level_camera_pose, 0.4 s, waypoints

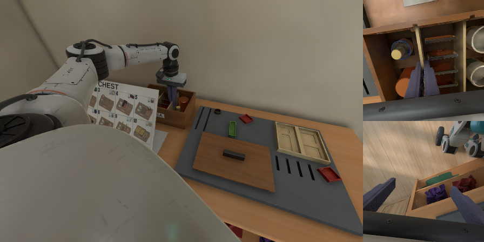R 366 230 -228, 0 100 0, -66 0 76, 128. L -44 459 608, 1 100 0, -94 1 33, 5. Base. Head 49 44. Camera 532, 0 69 72, 100 0 0
R592558193500600500434500576128 L489615402501600500406501533005 B500500500 E500500

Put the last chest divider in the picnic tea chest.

L489619402501600500406501533000 B500500501
